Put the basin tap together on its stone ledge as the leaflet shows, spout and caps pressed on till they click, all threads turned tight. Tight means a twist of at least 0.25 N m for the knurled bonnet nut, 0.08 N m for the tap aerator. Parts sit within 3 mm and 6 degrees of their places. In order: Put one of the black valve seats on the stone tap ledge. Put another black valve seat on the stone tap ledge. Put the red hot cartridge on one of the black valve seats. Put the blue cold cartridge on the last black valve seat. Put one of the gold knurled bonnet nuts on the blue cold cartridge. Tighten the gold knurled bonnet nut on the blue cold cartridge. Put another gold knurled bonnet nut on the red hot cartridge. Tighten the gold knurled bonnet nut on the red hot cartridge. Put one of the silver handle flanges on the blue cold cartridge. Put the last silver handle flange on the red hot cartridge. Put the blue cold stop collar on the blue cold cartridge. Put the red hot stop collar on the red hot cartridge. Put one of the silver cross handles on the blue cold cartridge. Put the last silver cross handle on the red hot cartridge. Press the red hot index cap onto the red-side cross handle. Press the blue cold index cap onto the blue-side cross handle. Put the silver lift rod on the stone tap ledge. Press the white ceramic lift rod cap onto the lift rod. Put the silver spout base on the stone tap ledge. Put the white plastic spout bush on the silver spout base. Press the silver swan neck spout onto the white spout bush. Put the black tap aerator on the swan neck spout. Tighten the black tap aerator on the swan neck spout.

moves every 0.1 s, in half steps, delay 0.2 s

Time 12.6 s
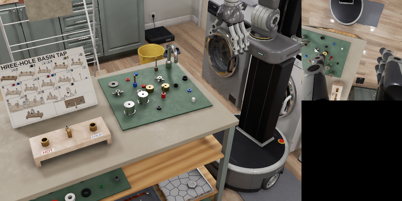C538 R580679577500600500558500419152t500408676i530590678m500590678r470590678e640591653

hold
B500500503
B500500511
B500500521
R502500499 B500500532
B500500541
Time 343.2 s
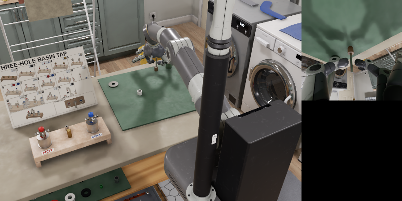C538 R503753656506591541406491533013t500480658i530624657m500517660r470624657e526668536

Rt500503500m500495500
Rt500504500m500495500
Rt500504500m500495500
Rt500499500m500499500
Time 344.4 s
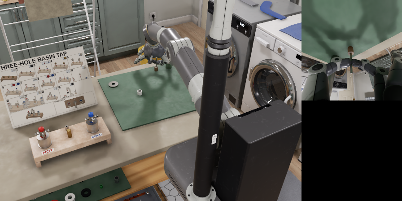C538 R503753656506591541406491533000t500486657i530612667m500509659r470612667e526668536

R500498500i500492505r500492505
R500484500i500492505r500492505
R499466498i500493504r500492504
R494444489
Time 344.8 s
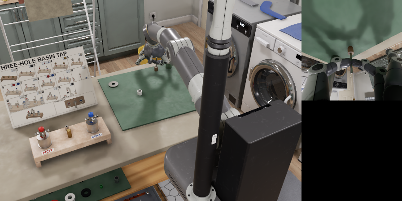C538 R503752657506591541406491533000t500486657i530602673m500509659r470603673e526667536

R483434477
R465444451r500497501
R449466425
R441478414
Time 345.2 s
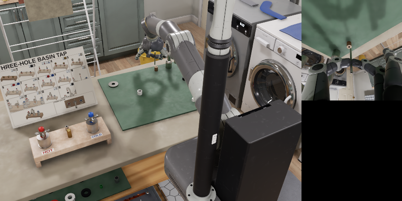C538 R499740651506591542406491532000t500486657i530598675m500509659r470596676e525653531

R441480414
R441482414497500499500
R438482413
R438482413
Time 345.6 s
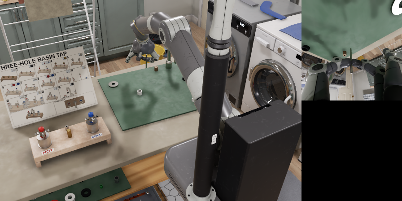C538 R486735632506591542406491532000t500486657i530598675m500509659r470595676e518636518

R438484413
R438484413
R440482412499498498500
R441482414
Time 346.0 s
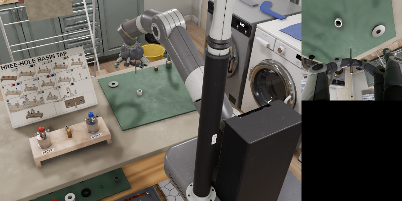C538 R472731612506591542406491532000t500486657i530598675m500509659r470595676e512626505

R438484413
R438486413
R441488414
R438490413
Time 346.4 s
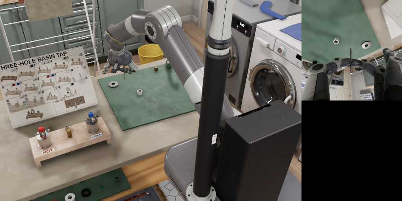C538 R459728592506591542405491531000t500486657i530598675m500509659r470595676e507619493

R438496413
R438498413
R440498412
R440496412
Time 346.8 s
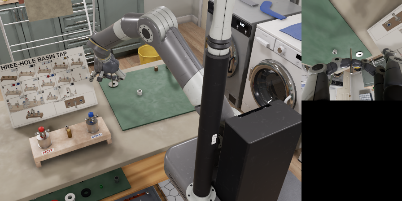C538 R447726575506591542405492531000t500486657i530598675m500509659r470595676e503616485

R438496413498498501500
R438498413
R438498413
R439498410
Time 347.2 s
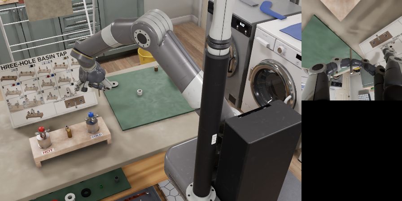C538 R432726553505591541405491531000t500486657i530598675m500509659r470595676e498615473

R438498413
R438500413
R441502414
R442510415
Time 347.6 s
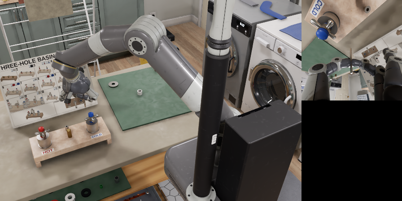C538 R419725533505591541405491531000t500486657i530598675m500509659r470595676e493616465

R446518424500498500500
R462522445
R479522468
R493514488
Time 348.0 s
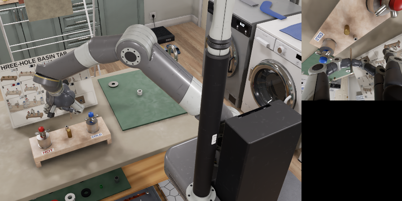C538 R407729517505591541405492530000t500486657i530598675m500509659r470595676e487621458

hold
hold
hold
hold
